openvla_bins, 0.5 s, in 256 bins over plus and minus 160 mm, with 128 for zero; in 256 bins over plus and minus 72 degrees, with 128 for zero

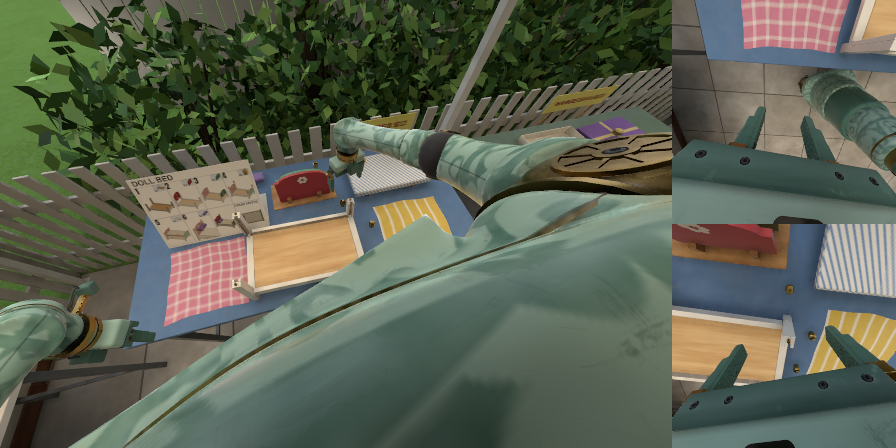R 35 -157 817, 0 49 87, 83 -48 27, 110. L -458 262 512, 0 49 87, 100 -8 5, 50. Base. Head -34 61. Camera 1677, 0 -48 -87

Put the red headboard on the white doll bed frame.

128 128 128 128 128 128 255 128 128 128 128 128 128 116 174 140 129 128 128
